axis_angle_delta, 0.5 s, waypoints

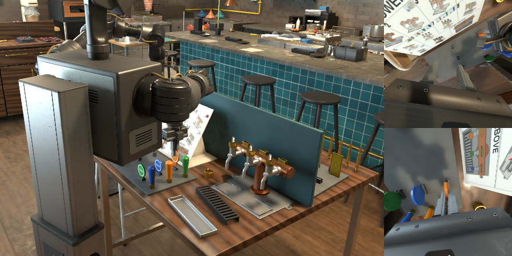R 524 87 94, 0 0 -100, 96 -29 0, 5. L 611 261 312, 0 0 -100, -86 -51 0, 44. Base. Camera -696 -880 817, 76 54 -36, 59 -81 2

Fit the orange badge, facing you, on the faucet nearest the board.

right position: 5.4 -14.7 10.5; rotation: -0.71 -0.70 0.00 3.2; gripper: 0.0
left position: 0.0 0.0 0.0
base: 0.0 0.0 0.0
